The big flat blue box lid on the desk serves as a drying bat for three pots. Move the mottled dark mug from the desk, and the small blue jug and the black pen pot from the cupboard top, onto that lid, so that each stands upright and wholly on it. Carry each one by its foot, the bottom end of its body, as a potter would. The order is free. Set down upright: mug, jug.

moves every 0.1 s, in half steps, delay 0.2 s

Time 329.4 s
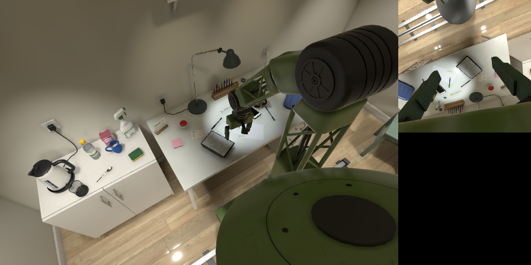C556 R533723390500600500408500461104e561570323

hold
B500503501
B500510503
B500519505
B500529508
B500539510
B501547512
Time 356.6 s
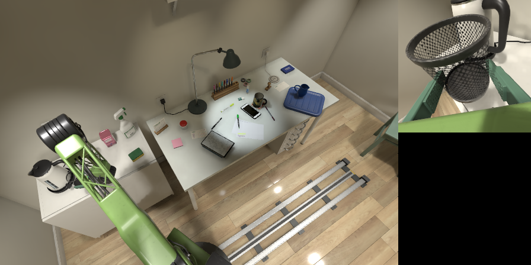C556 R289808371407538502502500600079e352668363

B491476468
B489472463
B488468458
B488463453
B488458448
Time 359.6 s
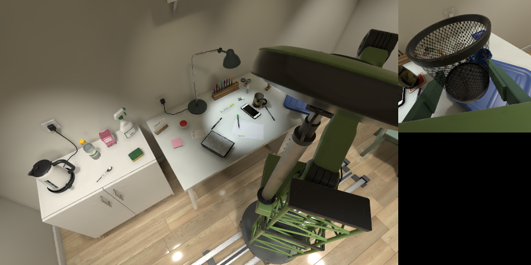C556 R694808537477538590597500525079e701668474

B510492483
B507495489
hold
hold
hold
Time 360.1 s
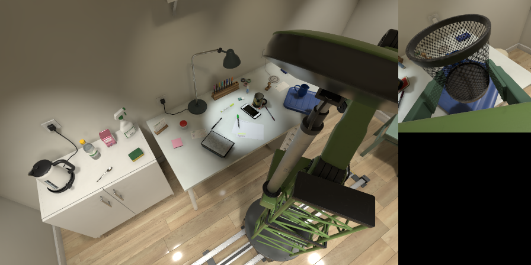C556 R715808535483538591598500518079e720668471

hold
hold
hold
R498516517500486500500
R494534535500470500500
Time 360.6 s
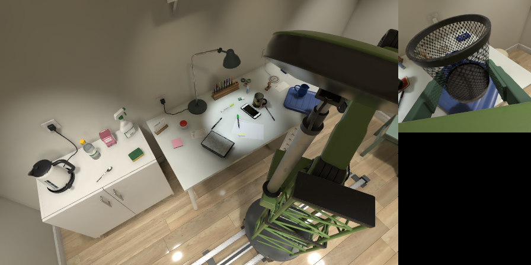C556 R714808535483538591598500518079e720668471

R494556551500458500500
R492572555500450500500
R494588553501448502500
R496598546500454500500
R499600534500466500500
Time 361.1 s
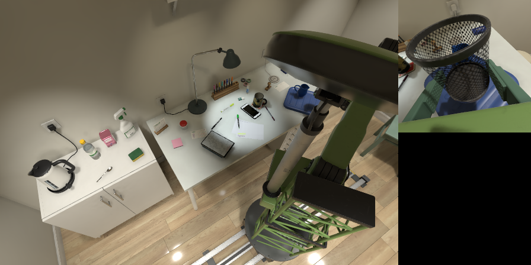C556 R713819545457538582589500546079e726682474

R499592521500478500500
R500574510502490499500
R498552504
R498530501500500500500
R500516500500500500514
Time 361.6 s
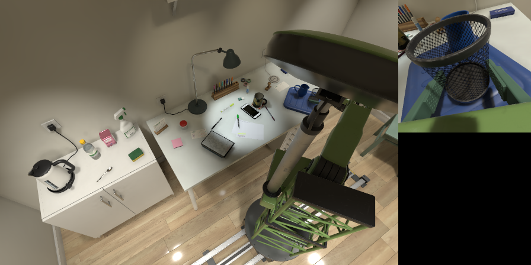C556 R712844553436538567572500569079e730710481

R502508499
hold
hold
R500496497500500500506
R513480485
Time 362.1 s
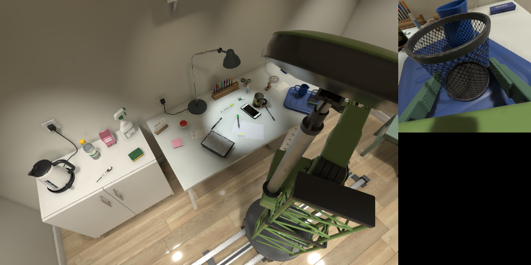C556 R712849553436537567572500569093e731715482

R529462469
R542438457
R546426451500494500505
R540428438501476502500
R534442430500456503500
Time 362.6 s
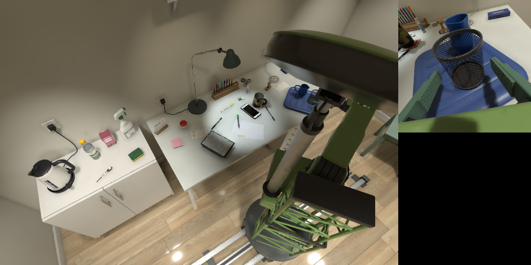C556 R718841548436537567572500569099e735707476

R532454427500444503500
R532460421501438502500
R533466418501434504500
R536468413501428504500
R541466407500422503500
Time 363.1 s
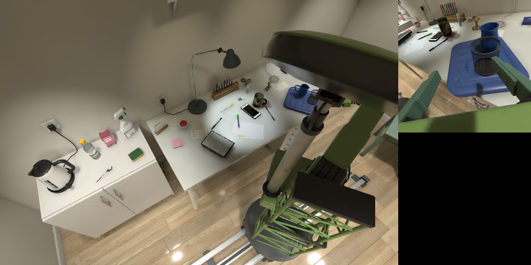C556 R728824526412536532534499594104e745699466

R545466401498420504500
R549468401497418505500
R553470402498418504500
R554468407498420504500
R558468412495420504500
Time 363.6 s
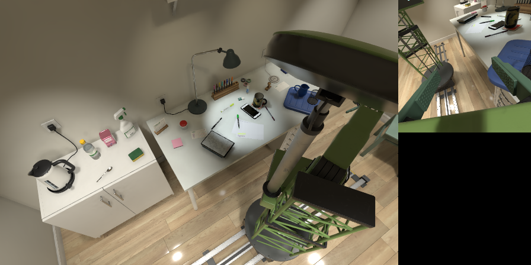C556 R739816503410533472471500596104e746706467

R559470416495420504500
R561472419495422504500
R554476432496432501500
R540482454497448500500
R526488475498468501500
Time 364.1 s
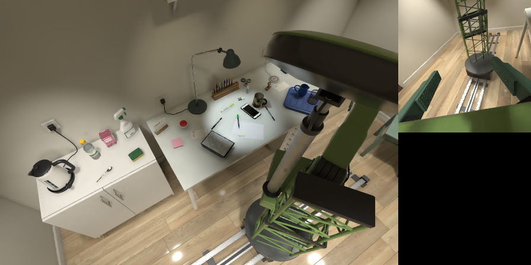C556 R756807476455529415412500547104e738701472

hold
R503502500
hold
hold
hold
